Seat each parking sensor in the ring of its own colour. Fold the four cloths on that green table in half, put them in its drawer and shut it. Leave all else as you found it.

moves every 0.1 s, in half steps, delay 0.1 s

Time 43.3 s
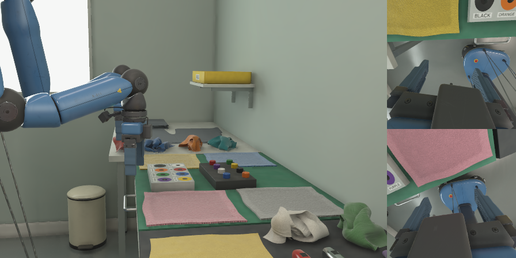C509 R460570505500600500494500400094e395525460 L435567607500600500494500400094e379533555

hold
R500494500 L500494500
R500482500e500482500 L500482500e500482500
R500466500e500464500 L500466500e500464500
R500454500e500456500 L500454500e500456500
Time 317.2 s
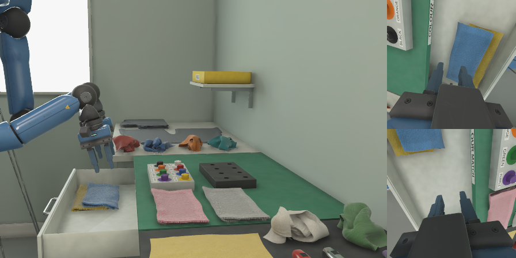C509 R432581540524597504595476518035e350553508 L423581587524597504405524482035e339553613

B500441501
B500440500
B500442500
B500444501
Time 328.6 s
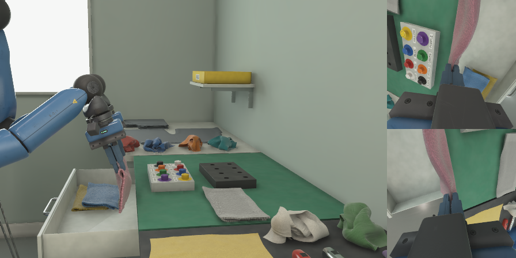C509 R451571503534594506592466517006e378552452 L443571548534594506408535483005e353553548

hold
hold
hold
hold
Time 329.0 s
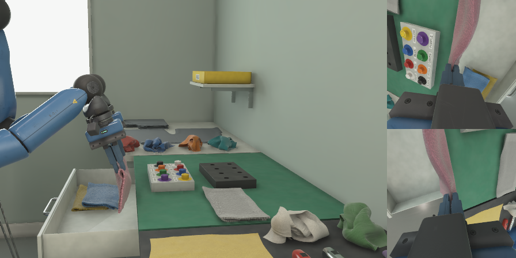C509 R451571503534594506592466517006e378552452 L443571548534594506408535483005e353553548

hold
R501512502 L501512502501500502500
R505526504 L504526505500500503500
R506530505500500503500 L505530506
R506530505 L505530506
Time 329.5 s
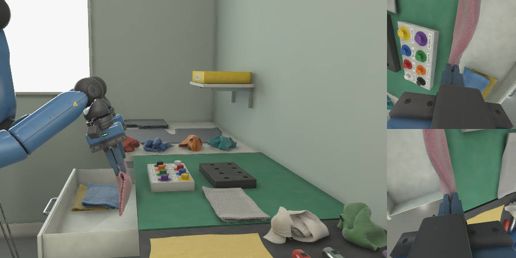C509 R452573504534594506592466517006e377552452 L444574548533594506407533483005e353553548

R505528506 L504530505
R504530505 L504528505500500500500
R502530503 L502530503
R501532502 L500532500
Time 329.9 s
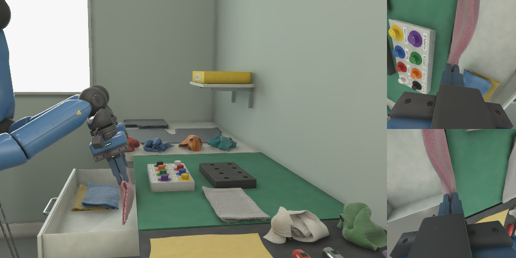C509 R453580505532594506593467517006e377552452 L445580549532594506407533483005e351553548

R500532500 L500534500500500500500
R497532500 L497534500
R490532497 L490530500
R483530498 L483528498
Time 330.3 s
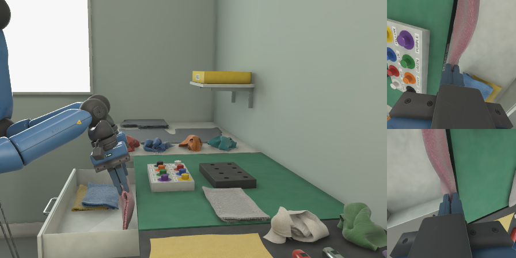C509 R453587505532594506593467517006e376552450 L445588549532595506407533483005e349553548

R480530497 L479530496
R479530496 L478530497
R474526495 L475526496
R471524494 L472524493
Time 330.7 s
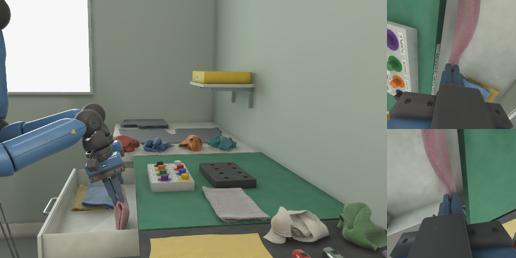C509 R449594504532594506593467517006e372552447 L441594549532595506407533483005e343553549

R471524494 L470524493500500497500
R471524494500498497500 L469524496
R469524496 L469524496
R469524496 L471524494
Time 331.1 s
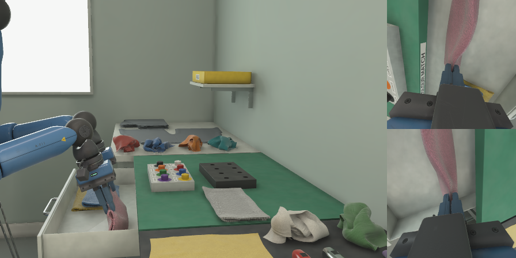C509 R443600503533594506592466517006e367553443 L434600547533594506407534483005e335552549

R469524496 L471524494
R470524493 L471524494
R471522494 L468524494
R469522496 L469522496
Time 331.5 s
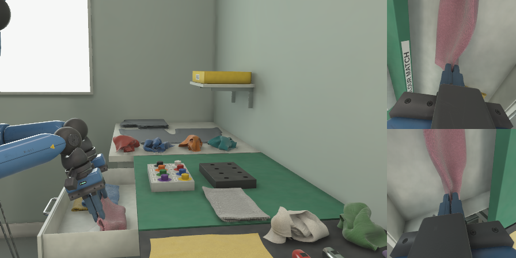C509 R436605502534594506592466518006e363553438 L428605546533594506407534483005e329551550

R471522494 L471520494
R471522494 L471520494
R474518495501500502500 L474518495
R475514496500500503500 L475514496
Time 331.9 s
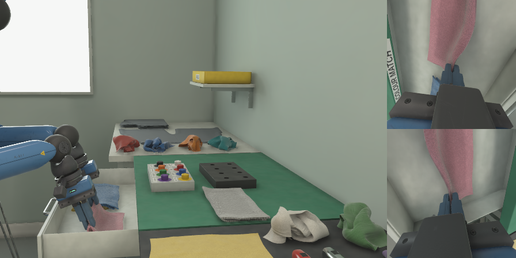C509 R429610501534594506592466517006e360552434 L421610545533594506407534483005e323549552

R475512496 L475514496500500503500
R474512495500500503500 L474512495
R467512492499500508500 L467510492498500507500
R462508493498500511500 L462508493498500511500
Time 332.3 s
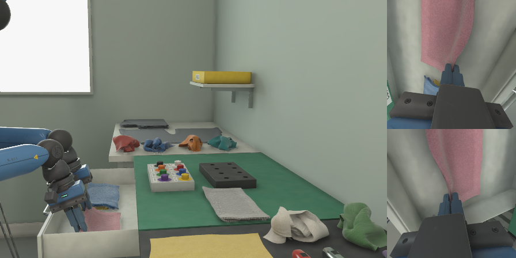C509 R424613500532595506593467517006e359552431 L416613544532595506407533483005e318548553

R475504496 L475506496499500508500
R492502499500500503500
L500500500
hold
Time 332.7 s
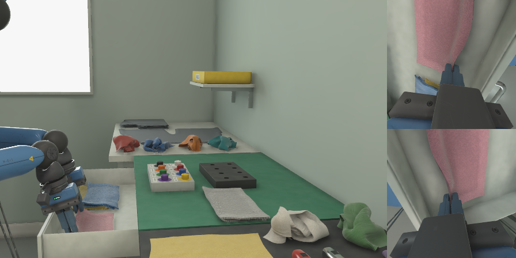C509 R418615499527596505594472518006e358551429 L410615543527596505406528482005e316547554

hold
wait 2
R500500500500500500520 L500500500500500500521
hold
hold
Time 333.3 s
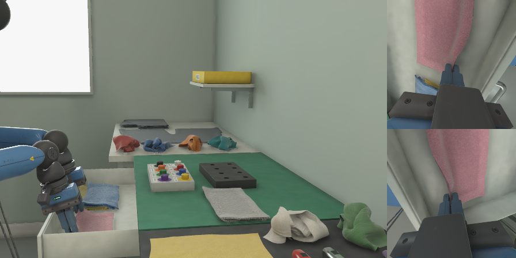C509 R418615499527596505594473518006e358551430 L410615543527596505406528482005e316547554

hold
hold
hold
R497494500 L497494500
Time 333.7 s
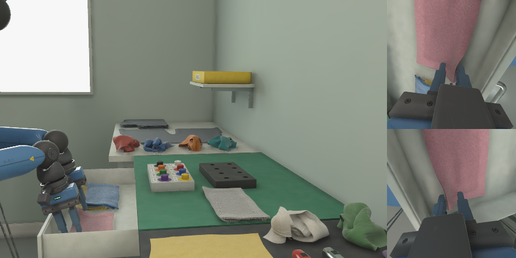C509 R418615499527596505594473518026e358551430 L410615543527596505406528482026e316547554

R494486499500500503500 L494486499500500503500
R492480499499500506500 L492480499499500506500
R492478499 L492478499499500506500
R494472499500500503506 L494474499500500503506
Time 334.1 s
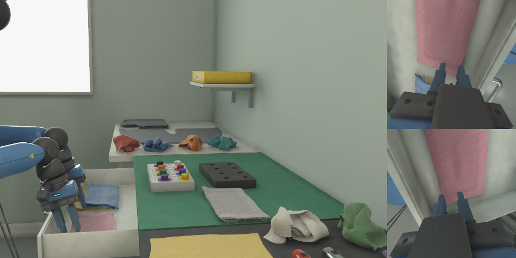C509 R417612499525597505595475518026e358551429 L409612543525597505405526482026e316547554

R500464500 L502464499
R506460501500500500512 L504460499500500500512
R508458501 L507458500
R517456502 L517456502
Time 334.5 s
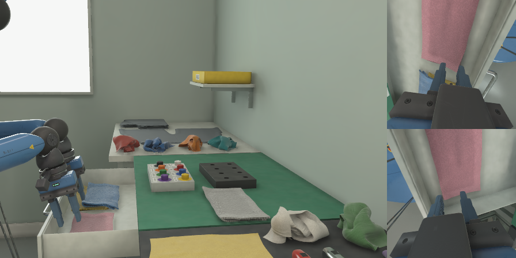C509 R417605499524597505595476518038e358551430 L409605543524597505405525482026e316547554

R532454506 L532454506
R543452508 L544452509
R547452510 L549452509
R547452510 L547450510
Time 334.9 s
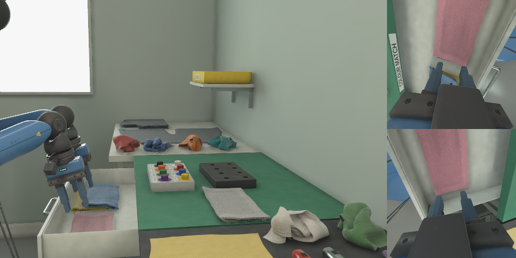C509 R423595500524597505595475518038e361552435 L415595544524597505405525482038e323550552

R546450508 L546450508
R536462505 L535462506
R517482502 L515482504
hold
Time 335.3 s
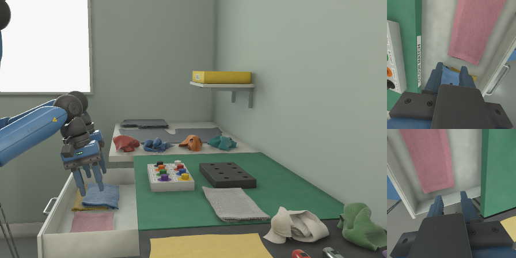C509 R433585501524597505595476518038e367553443 L425585546524597505405525482038e335552549

L499500498
hold
hold
hold
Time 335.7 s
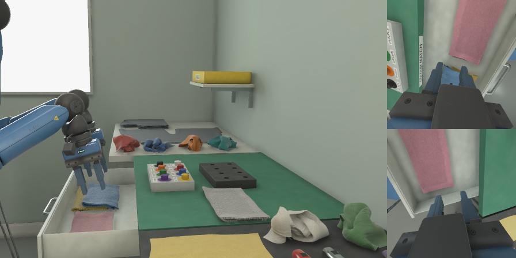C509 R433584501524597505595475518038e367553443 L425584546524597505405525482038e335552549

hold
R500500500
R500500500
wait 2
R528480494 L528480494
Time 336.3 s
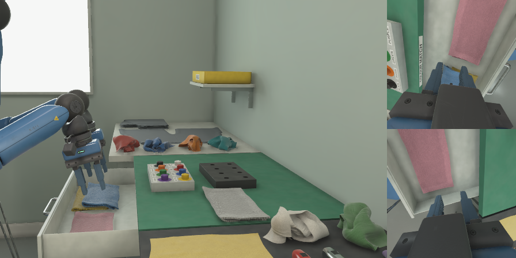C509 R433584501524597505595475518038e367553443 L425584546524597505405525482038e335552549

R556462485499500496500 L556460488500500497500
R567454483501500494500 L566454485501500494500
R565456484502500493500 L565456487502500493500
R565454484502500493500 L563454488502500493500
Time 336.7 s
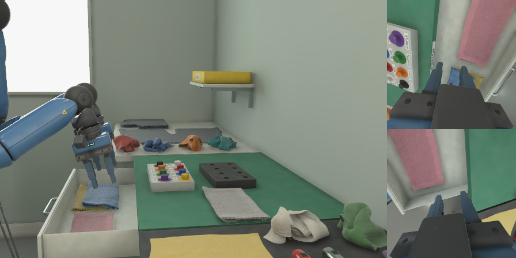C509 R443578499526596505595473518038e372552447 L435578544526596505405527482038e346553548

R562454483500500493500 L562454486501500494500
R564460485 L564460485
R565468487 L565468487
R568472487 L566472488
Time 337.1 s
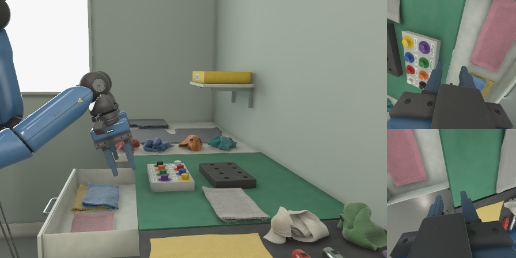C509 R457568496530595506593469518038e382551453 L449568541530595506406531483038e362551546

R566472485500502503500 L566472488498500501500
R565472484 L565470487
R565470487 L565470487
R565470487 L565472487500500500500
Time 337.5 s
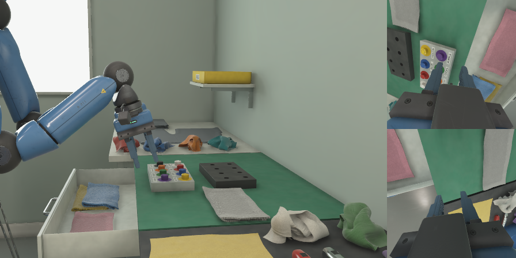C509 R472562493529596506594471517038e394547457 L463562538529596505406530482038e378547544

R565472487500500500500 L565472487501500502500
R566478485498500504500 L566476488501500504500
R570482487498500507500 L569482489498500507500
R570484490499500508500 L570486490498500507500
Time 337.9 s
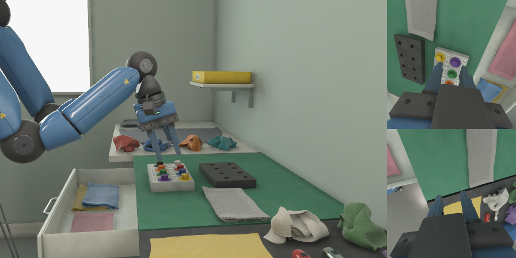C509 R486557490527596505595472517038e407541460 L478557535527596506405528483038e393540542

R569486489499500508500 L570484490498500507500
R569484489499500508500 L570484490499500508500
R568484487499500508500 L567484490499500508500
R569484489499500508500 L567484490498500507500
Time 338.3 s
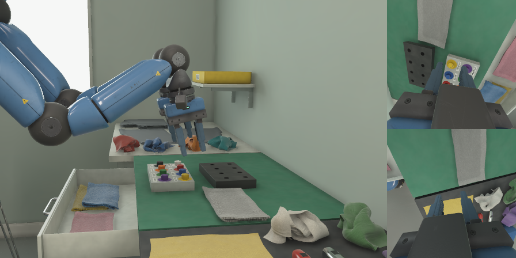C509 R502554487520598504596479518038e422531462 L494554533520598504404521482038e409528540

R564486489499500506500 L566486491498500507500
R540490493500500503500 L541490495
hold
L497498500
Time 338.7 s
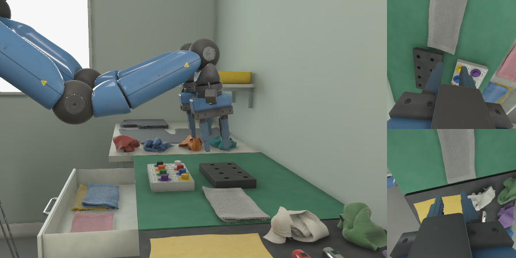C509 R515551485515599503597485518038e434520462 L507551531515599503403515482038e421514539

hold
L497498500500500500500
hold
R502504499 L502504499
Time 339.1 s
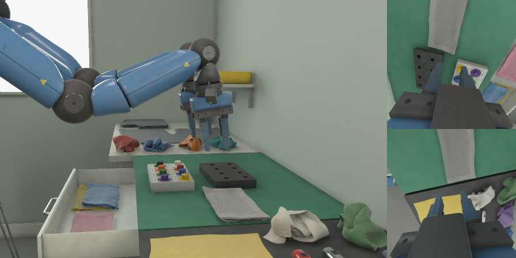C509 R514551485515599503597484518038e434520462 L506551531515599503403516482038e421514539

R500512500e500514500 L500514500e500514500
R498526501e500530500 L498528501e500530500
R498540501e500540500 L498540501e500540500
R500550500e497542500 L500550500e498542501
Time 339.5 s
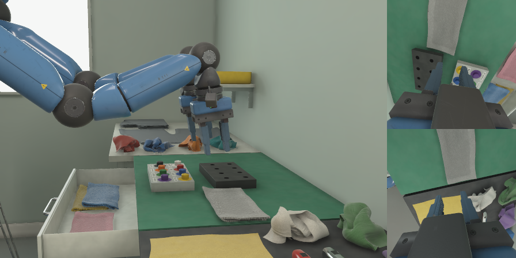C509 R515554485515599503597484518038e434524462 L506554531515599503403516482038e421517539

R500546500e497542500 L500548500e498540501
R500538500e500540500 L500540500e500538500
R500536500e500538500 L500534500e500538500
R499538498e500538500 L500536500e500538500
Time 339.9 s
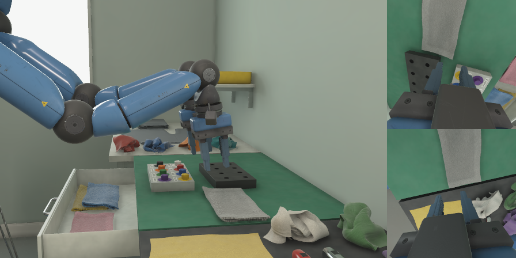C509 R515564485515599503597484518038e433533462 L506565531515599503403515482038e420526539

R499536498e500538500 L500536500e500538500
R500538500e500540500 L500538500e500540500
R500540500e500542500 L499540498e500542500
R500540500e500542500 L499540498e500542500
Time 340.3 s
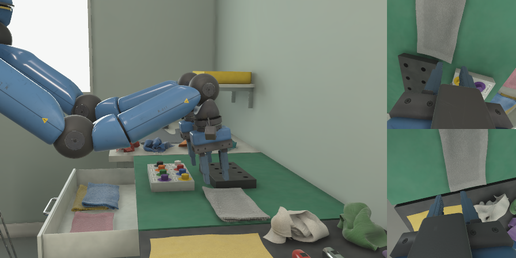C509 R515573485515599503597484518038e433541462 L506573531515599503403516482038e420534539

R498534501e501540502 L500536500e500540500
R498524501e504534502 L500524500e503534500
R500510500 L498510501
hold
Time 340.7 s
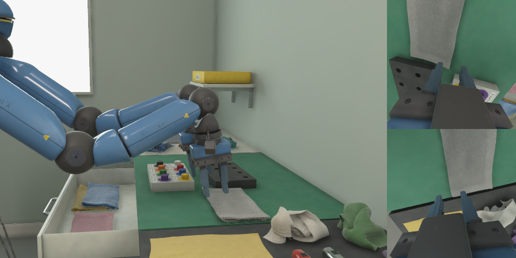C509 R515581485515599503597484518038e434550462 L506581531515599503403516482038e421543539

hold
hold
hold
R504520502500500503500 L508520501500500503500
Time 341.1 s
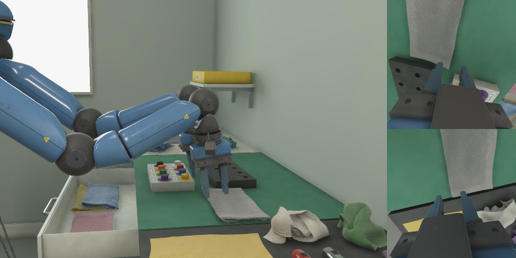C509 R515581485515599503597484518038e434550462 L506581531515599503403516482038e421544539

R510540503499500506500 L515540504499500506500
R512548503498500507500 L519546506498500507500
R511544504498500507500 L516542505498500507500
R505532504 L510530503
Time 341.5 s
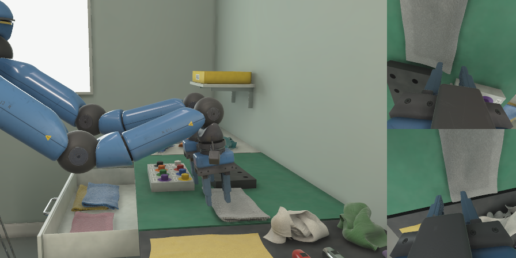C509 R517588486512599502598488518038e435548463 L509588532512599502402512482038e423540540

R500520500 L503520500
R499516498 L497516500
R499514498 L497516500
R500514500 L500516500
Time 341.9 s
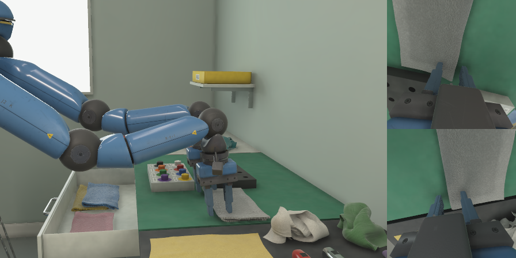C509 R517594486510599502598490518038e436548463 L510593532510599502402510482038e425537540

R500516500 L500514500
R500510500 L500508500
hold
L500504500
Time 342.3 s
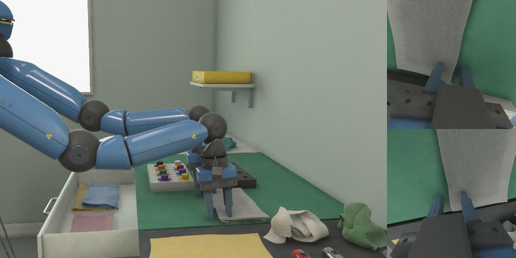C509 R517596486510599502598489518038e435548463 L510596532510599502402511482038e425538540

R500504500500500500496 L500504500500500500496
R500504500
hold
hold
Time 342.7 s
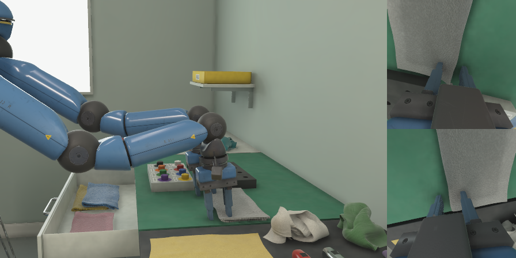C509 R517596486511599502598489518038e435549463 L510596532511599502402511481035e424538540

hold
hold
R497504500500500503495 L500504500500500503496
R500504500
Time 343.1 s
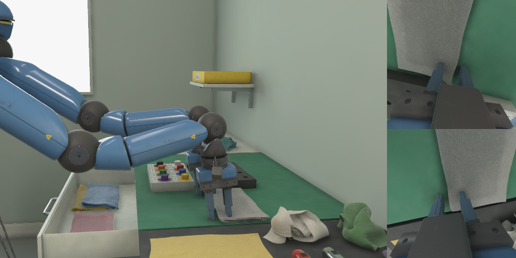C509 R518596486511599502598489518035e435548463 L510596532511599502402511481034e424538540

R500504500500500503495 L500502500498500501495
R501504502 L503502500
R501504502498500501495 L501504502501500502494
R503504500 L503502500
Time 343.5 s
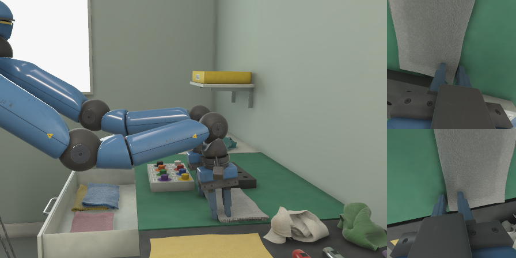C509 R518596486511599502598489518026e436547463 L511596532511599501402511481025e425537540

R502504499501500502494 L503504500500500500495
R503504500 L503504500
R503504500500500503494 L501504502500500503496
R503504500 L503504500
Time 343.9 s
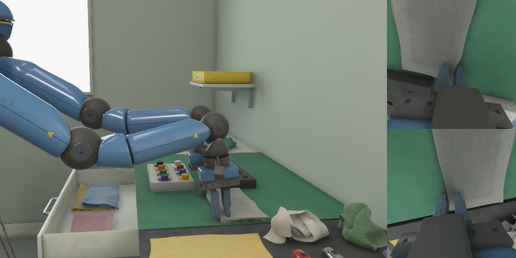C509 R519596486511599502598489518017e437547463 L512596533511599502402511481016e426536540

R506506501500498500493 L504504502500500503494
R506504501500498500493 L504502502500500500494
R504508499500500500500 L506504501
R506508501 L508504501
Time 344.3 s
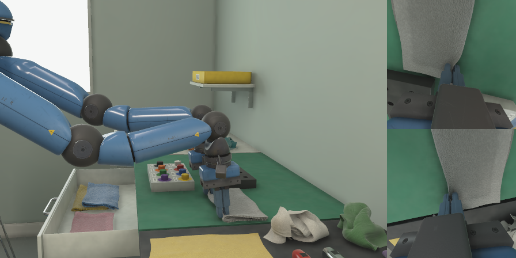C509 R520595486510599502598489519006e437545463 L512596533510599502402510482007e427533540

R506508501 L510502503
R506508501500500503490
hold
R502508499500500500500
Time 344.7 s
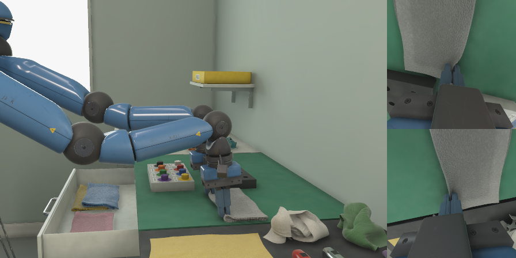C509 R520595487510599502598490518004e438544463 L513596533510599502402510482007e428531540

hold
hold
hold
R503500500 L503496500
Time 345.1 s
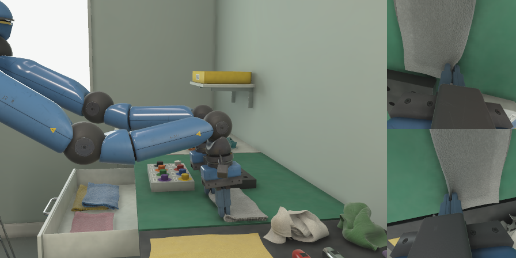C509 R520595487510599502598490518004e438544463 L513596533510599502402510482007e428531540

R503488500e499484498 L503482500e500482500
R503470500e499466498 L503468500e500462500
R500454500e500458500 L500452500e500456500
R497450500e500460500 L496448501e498462501
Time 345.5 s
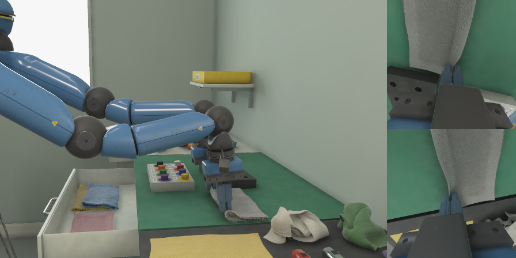C509 R521591487510599502598490518004e438540463 L514591533510599502402510481006e428528540

R497450500e500460500 L498450501e500460500
R499460498e500462500 L500462500e500458500
R500464500e500462500 L500464500e500460500
R500460500e500460500 L500460500e500460500
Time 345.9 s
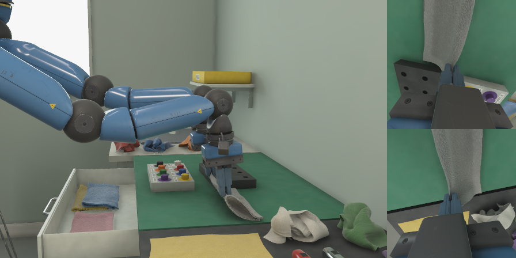C509 R521581487510599502598490518004e438531463 L513580533510599502402510481006e428519540

R500458500e500460500 L500458500e500458500
R500458500e500460500 L497460500e500460500
R500460500e500460500 L497460500e500460500
R500460500e500462500 L500458500e500460500
